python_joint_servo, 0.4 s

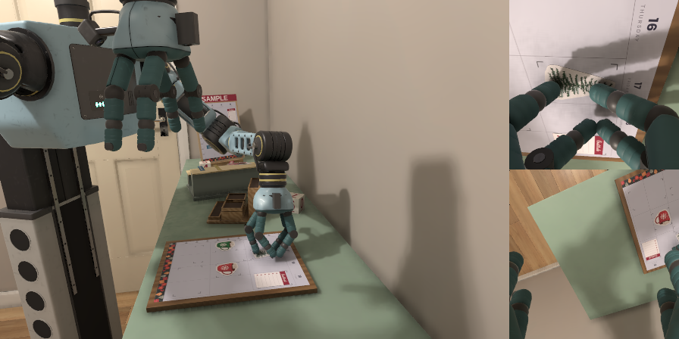R joints -19 125 30 116 123 -82 -51, 400 -283 322, 0 0 -100, 0 100 0, 112, tips 19 -66 131, 19 66 131, -19 66 131, -19 -66 131. L joints 44 11 -59 79 -131 83 74, 481 -26 30, 4 -26 -96, 93 36 -6, 23, tips 18 4 128, 19 -35 131, -19 -5 131, -19 10 131. Torso joints 729. Base. Camera 597 -616 367, -24 94 -26, 97 24 -3
right.servo_j([-0.325, 2.174, 0.531, 2.030, 2.141, -1.438, -0.891])
right.gripper.move(0.112)
right.move_thumb(0.019, -0.066, 0.131)
right.move_index(0.019, 0.066, 0.131)
right.move_middle(-0.019, 0.066, 0.131)
right.move_ring(-0.019, -0.066, 0.131)
left.servo_j([0.770, 0.188, -1.029, 1.384, -2.283, 1.443, 1.296])
left.gripper.move(0.023)
left.move_thumb(0.018, 0.004, 0.128)
left.move_index(0.019, -0.035, 0.131)
left.move_middle(-0.019, -0.005, 0.131)
left.move_ring(-0.019, 0.010, 0.131)
torso.move(0.729)
base.move(0.000, 0.000, 0.000)

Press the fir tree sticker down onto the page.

right.servo_j([-0.328, 2.177, 0.532, 2.026, 2.142, -1.438, -0.893])
left.servo_j([0.760, 0.221, -1.095, 1.516, -2.427, 1.436, 1.394])
left.gripper.move(0.025)
left.move_thumb(0.018, 0.006, 0.129)
left.move_index(0.019, -0.036, 0.131)
left.move_middle(-0.019, -0.003, 0.130)
left.move_ring(-0.019, 0.008, 0.130)
